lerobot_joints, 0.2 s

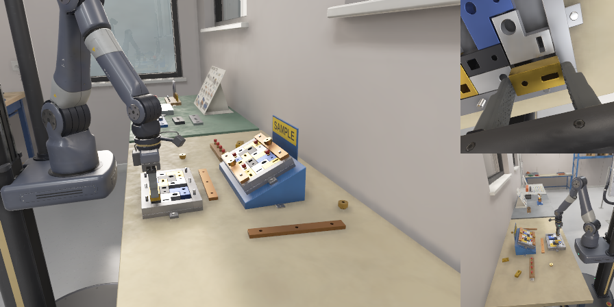R joints 45 29 113 0 37 -45, 298 -236 65, 1 0 -100, -1 -100 0, 55. Torso joints 537. Base. Camera 296 -1137 457, 23 92 -32, 97 -25 -3
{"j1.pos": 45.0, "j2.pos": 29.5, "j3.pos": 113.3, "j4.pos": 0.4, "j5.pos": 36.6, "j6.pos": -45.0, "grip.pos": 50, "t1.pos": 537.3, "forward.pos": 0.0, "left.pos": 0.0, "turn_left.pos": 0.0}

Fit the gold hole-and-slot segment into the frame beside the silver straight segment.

{"j1.pos": 44.4, "j2.pos": 30.0, "j3.pos": 113.1, "j4.pos": -0.3, "j5.pos": 36.9, "j6.pos": -43.7, "grip.pos": 41, "t1.pos": 537.4, "forward.pos": 0.0, "left.pos": 0.2, "turn_left.pos": 0.0}
